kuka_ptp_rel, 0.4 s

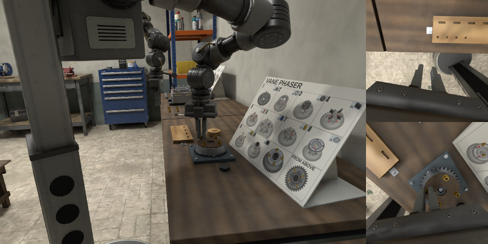R joints 75 19 -113 119 -71 -26 153, 352 -142 68, 0 0 -100, 59 -81 0, 9. L joints 92 30 -123 127 -62 -17 -39, 380 221 133, 0 0 -100, -66 -75 0, 20. Torso joints 826. Base. Camera -165 -767 352, 55 79 -27, 81 -58 -3

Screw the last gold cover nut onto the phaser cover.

R: PTP_REL {A1 -0.71, A2 0.12, A3 1.02, A4 0.03, A5 -1.08, A6 -0.32, A7 12.45}
R: GRIP(24.0)
